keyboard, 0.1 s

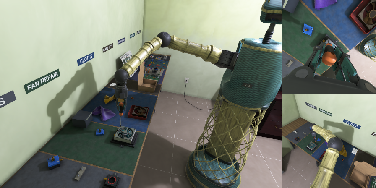R -102 625 938, 0 100 0, 97 0 23, 30. Base. Camera 858, 3 48 88, 100 -6 0

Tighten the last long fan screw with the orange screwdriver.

> s1 e11 x30
